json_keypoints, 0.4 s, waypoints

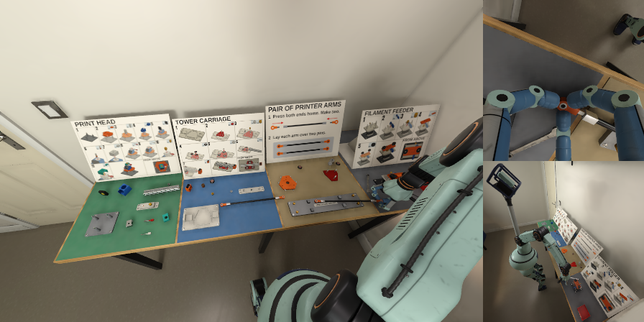R 290 -480 7, 0 0 -100, 12 99 0, 11, tips 0 -14 132, 12 7 132, -12 7 132. Base. Head -8 50. Camera 47 199 696, 64 -9 -77, -14 -99 0
{"arm": {"points": [289.5, -479.2, 126.7, 288.0, -495.1, 6.7, 291.8, -464.0, 6.6], "thumb": [0.0, -13.9, 132.3], "index": [11.8, 6.6, 132.4], "middle": [-11.8, 6.6, 132.4]}, "base": [0.0, 0.0, 0.000], "head": [-0.138, 0.873]}

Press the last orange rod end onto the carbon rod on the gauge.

{"arm": {"points": [291.7, -464.9, 127.1, 290.9, -475.1, 7.2, 293.3, -455.3, 7.1], "thumb": [0.0, -12.7, 131.8], "index": [8.8, 5.7, 130.9], "middle": [-9.1, 4.9, 131.0]}, "base": [0.0, -0.2, 0.000], "head": [-0.135, 0.874]}
